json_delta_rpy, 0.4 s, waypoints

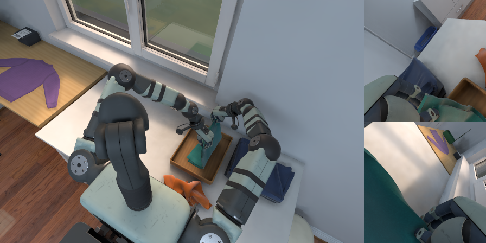R 603 -36 202, 7 0 -100, 1 100 0, 0, tips 15 42 100, 19 50 106, 4 48 105, -11 42 102. L 448 -38 200, 1 0 -100, 0 100 0, 1, tips 16 -37 102, 18 -52 106, 6 -49 105, -11 -43 103. Base. Camera -53 -147 1028, 55 25 -80, 49 -87 7

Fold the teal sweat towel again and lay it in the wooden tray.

{"right": {"position": {"x": -0.1, "y": 16.1, "z": 56.1}, "rotation": {"roll": 0.0, "pitch": 0.1, "yaw": 0.0}, "thumb": {"thumb_x": 3.9, "thumb_y": 27.4, "thumb_z": -20.1}, "index": {"index_x": -2.7, "index_y": -26.9, "index_z": -14.2}, "middle": {"middle_x": -0.4, "middle_y": -12.4, "middle_z": -6.7}, "ring": {"ring_x": 0.2, "ring_y": 0.1, "ring_z": -0.4}}, "left": {"position": {"x": -1.2, "y": 16.0, "z": 55.4}, "rotation": {"roll": 0.1, "pitch": 0.1, "yaw": 0.0}, "grip": 0.00, "thumb": {"thumb_x": 3.4, "thumb_y": -32.6, "thumb_z": -22.7}, "index": {"index_x": -2.6, "index_y": 29.7, "index_z": -15.2}, "middle": {"middle_x": -1.5, "middle_y": 12.7, "middle_z": -7.2}, "ring": {"ring_x": 0.3, "ring_y": 0.2, "ring_z": -0.7}}}
